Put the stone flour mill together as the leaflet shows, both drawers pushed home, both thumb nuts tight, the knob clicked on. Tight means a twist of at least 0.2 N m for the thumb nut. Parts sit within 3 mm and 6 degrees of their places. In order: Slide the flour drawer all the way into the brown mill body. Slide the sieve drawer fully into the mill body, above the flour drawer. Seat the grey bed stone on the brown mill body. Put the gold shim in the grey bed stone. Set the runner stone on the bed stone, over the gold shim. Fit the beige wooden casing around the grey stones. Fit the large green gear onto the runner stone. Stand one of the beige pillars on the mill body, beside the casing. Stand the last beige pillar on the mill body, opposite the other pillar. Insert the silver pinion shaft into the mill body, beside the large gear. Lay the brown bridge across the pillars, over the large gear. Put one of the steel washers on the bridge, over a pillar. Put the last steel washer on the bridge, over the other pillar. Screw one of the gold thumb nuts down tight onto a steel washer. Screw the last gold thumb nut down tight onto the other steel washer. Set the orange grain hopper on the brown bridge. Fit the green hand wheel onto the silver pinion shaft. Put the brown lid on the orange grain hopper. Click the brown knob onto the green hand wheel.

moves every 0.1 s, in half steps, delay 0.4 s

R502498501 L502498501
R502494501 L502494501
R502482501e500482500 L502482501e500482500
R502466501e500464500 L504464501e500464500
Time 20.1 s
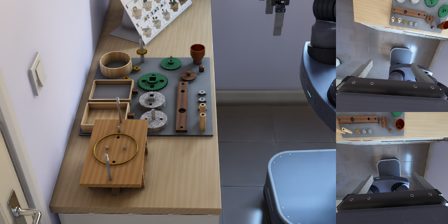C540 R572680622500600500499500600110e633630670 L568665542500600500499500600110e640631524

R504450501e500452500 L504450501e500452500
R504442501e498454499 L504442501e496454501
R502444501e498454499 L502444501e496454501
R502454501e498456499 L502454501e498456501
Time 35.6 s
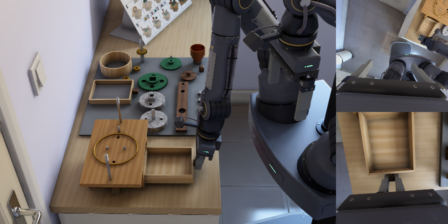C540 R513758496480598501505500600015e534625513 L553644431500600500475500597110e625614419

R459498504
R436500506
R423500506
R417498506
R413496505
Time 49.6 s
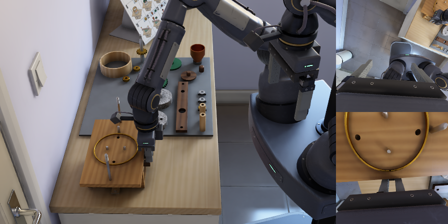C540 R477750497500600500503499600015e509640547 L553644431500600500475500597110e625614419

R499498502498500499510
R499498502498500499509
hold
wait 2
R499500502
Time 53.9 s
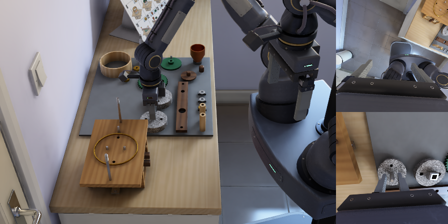C540 R479752548500600500504500600030e521635577 L553644431500600500475500597110e625614419

R502498499500500500470
hold
hold
R502500501
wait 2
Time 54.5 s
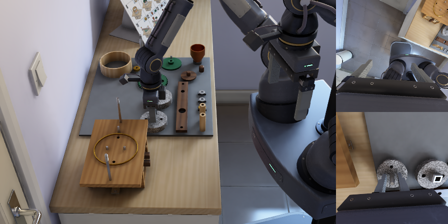C540 R479755548500600500504500600030e520636577 L553643431500600500475500597110e625614419

hold
hold
R502494501
R502486501
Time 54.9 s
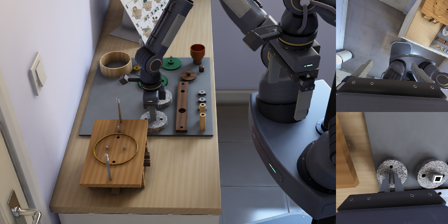C540 R479755548500600500504500600012e520636577 L553643431500600500475500597110e625614419

R501466498
R502438494
R502408486
R503394476
R501392461
R498398445
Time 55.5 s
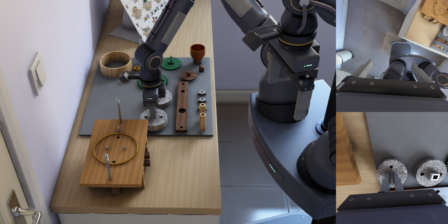C540 R479752548501600500505500600012e521635577 L553643432500600500475500597110e625614419

R490412428
R480428413
R469450403e465512464
R456472401499502502500e446526457
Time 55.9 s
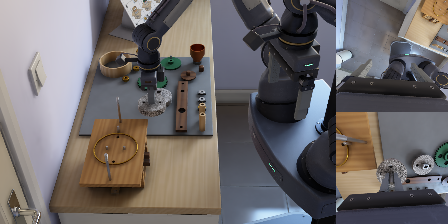C540 R479730542500600500504500600012e531626576 L553643432500600500475500597110e625614419

R445492404
R438508408
R433524417
R434536428
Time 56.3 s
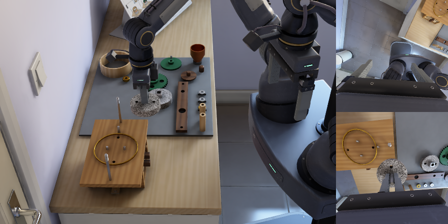C540 R474718524501600500504500600012e530624569 L553644431500600500475500597110e624614419

R442542443
R460538459
R478526477
R492510491
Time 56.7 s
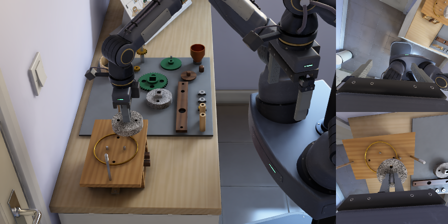C540 R461721506500600500505500600012e516633557 L553643431500600500475500597110e625614419

R498500501
hold
hold
hold
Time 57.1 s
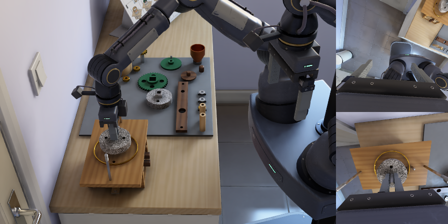C540 R453728498500600500505500600012e508642548 L553644431500600500475500597110e625614419

hold
R503496503
hold
hold
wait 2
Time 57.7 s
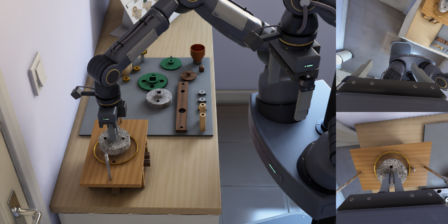C540 R453728498500600500505500600012e507642548 L553644431500600500475500597110e625614419

R502500501
R502504501
R502508501
R502506501
R502506501
R502504501
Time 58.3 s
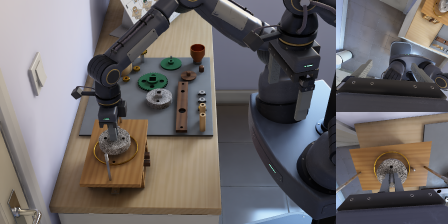C540 R453729498500600500505500600012e508642548 L553643431500600500475500597110e625614419

R502504501
R502504501
R504506501
R504506501
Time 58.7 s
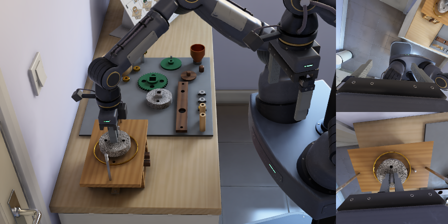C540 R453731498500600500505500600012e507643548 L553644431500600500475500597110e625614419

R502506501
R500506500
hold
R501498502
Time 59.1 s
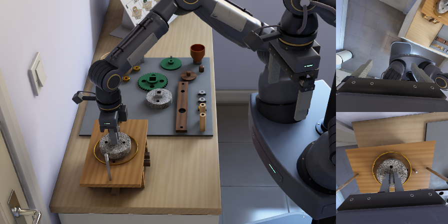C540 R453733498500600500505500600012e507644548 L553644431500600500475500597110e625614419

hold
hold
R502500501500500500510
R502500501500500500508
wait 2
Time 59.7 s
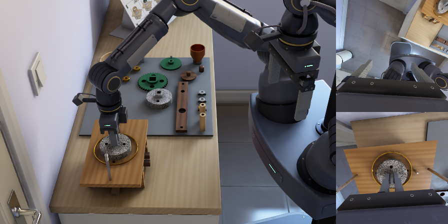C540 R453734498500600500505500600012e506645547 L553644431500600500475500597110e625614419

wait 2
R501492502
R501480502
R502462501
R502446499
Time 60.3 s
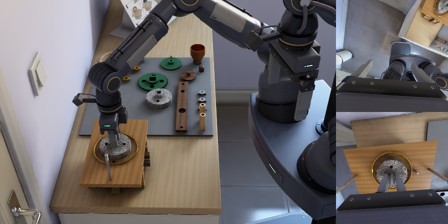C540 R453735498500600500505500600020e506645547 L553644431500600500475500597110e625614419

R512434510e518474516
R527424527e532460533
R546434547e546448549
R565452563
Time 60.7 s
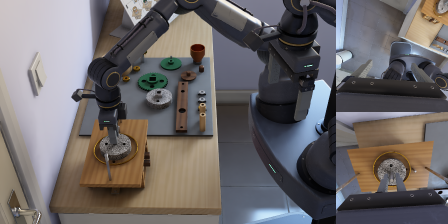C540 R453730498500600500505500600020e507643548 L553644431500600500475500597110e625614419

R574476572500500500516
R580492576
R579502578
R579510578
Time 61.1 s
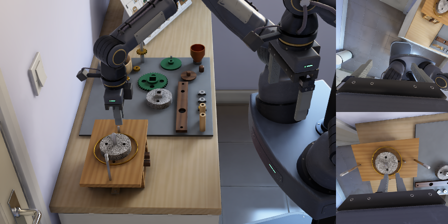C540 R459716505500600500505500600020e514635554 L553643431500600500475500597110e625614419

R578516575
R580522576
R578526575
R578530575
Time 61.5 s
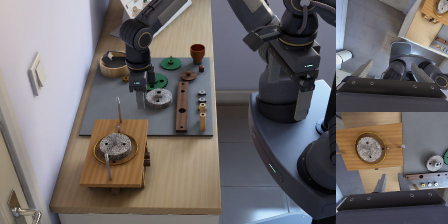C540 R475715520499600500505500600036e528624566 L553643431500600500475500597110e625614419

R574534572
R573538570
R571544569
R571550569
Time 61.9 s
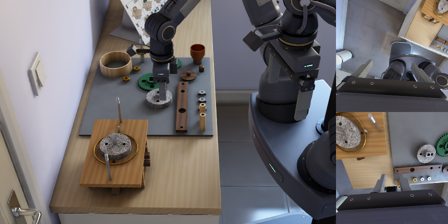C540 R489719534499600500505500600036e542618573 L553643431500600500475500597110e625614419

R567556564
R565564561
R557570555
R547578545
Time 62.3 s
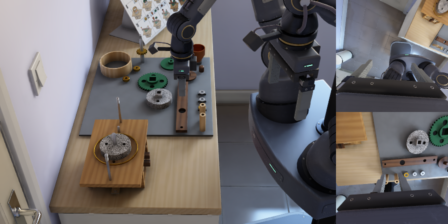C540 R505729550499600499505501600036e553615576 L553643431500600500475500597110e624614419

R533574531502498501500e443532523
R520562518
R508538507
R502516501500500500500
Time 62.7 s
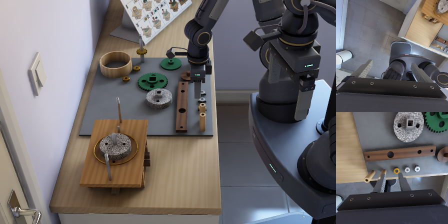C540 R516740561500600499505501600036e554615579 L553643431500600500475500597110e625614419

R502502501
hold
R502498501
R502508501
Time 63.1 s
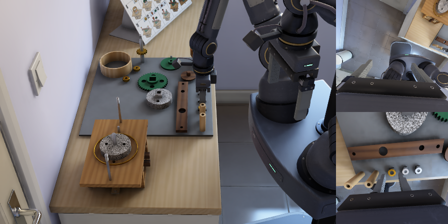C540 R521754565500600500504500600036e544621582 L553643432500600500475500597110e625614419

R502522501
R500530500
R501530498
R501520498
